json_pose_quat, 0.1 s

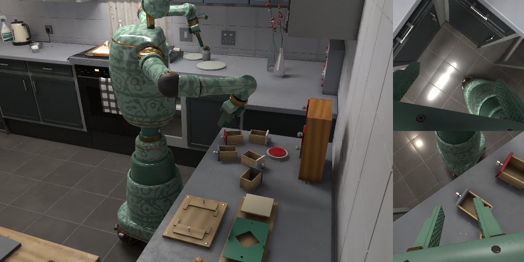R 351 -431 192, -33 35 -88, 73 68 0, 44. L 329 438 327, 34 -1 -94, -1 -100 1, 110. Base. Camera 146 -1694 807, 6 89 -46, 100 -8 -2
{"right": {"position": [0.351, -0.431, 0.192], "rotation": [0.226, -0.386, -0.889, -0.096], "gripper": 0.044}, "left": {"position": [0.329, 0.438, 0.327], "rotation": [0.005, 0.985, -0.004, 0.172], "gripper": 0.110}, "base": [0.000, 0.000, 0.000]}

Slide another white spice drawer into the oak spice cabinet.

{"right": {"rotation": [0.226, -0.385, -0.890, -0.096]}, "left": {"position": [0.330, 0.438, 0.327]}, "base": [0.005, -0.004, 0.055]}
